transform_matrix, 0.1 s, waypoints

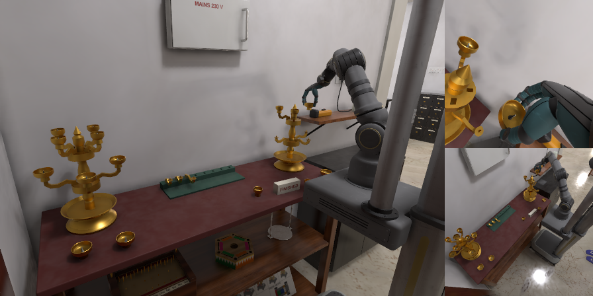R 530 -231 324, 0 2 -100, 100 -1 0, 45, tips 13 10 105, 21 67 106, 5 67 105. Base. Camera -349 845 523, 80 -51 -32, -53 -85 1
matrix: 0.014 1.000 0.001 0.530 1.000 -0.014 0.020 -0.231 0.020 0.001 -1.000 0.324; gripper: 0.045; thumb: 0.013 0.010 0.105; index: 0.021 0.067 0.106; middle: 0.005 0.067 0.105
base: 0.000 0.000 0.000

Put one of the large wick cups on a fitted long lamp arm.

matrix: 0.034 0.997 -0.066 0.529 0.998 -0.030 0.057 -0.232 0.055 -0.068 -0.996 0.277; gripper: 0.031; thumb: 0.014 0.023 0.102; index: 0.019 0.059 0.104; middle: 0.005 0.059 0.103
base: 0.000 -0.001 0.000
